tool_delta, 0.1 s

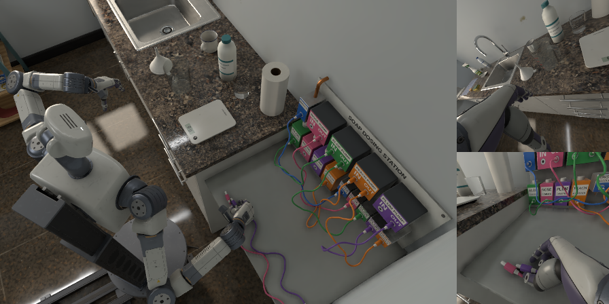R -21 1359 522, -36 74 56, 85 0 53, 12, tips 17 28 125, 16 66 126, 6 44 74, -10 40 66, -21 39 60. L -527 1104 903, 0 100 0, -46 0 -89, 96, tips 15 12 123, 21 -106 124, 4 -106 125, -13 -107 122, -28 -104 102. Base. Camera 1375, -4 87 50, 100 4 0

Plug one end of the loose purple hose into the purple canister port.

R497496507498496503501t495500500i500500500m500500500r500500500l499500500 L500499500 B500500500
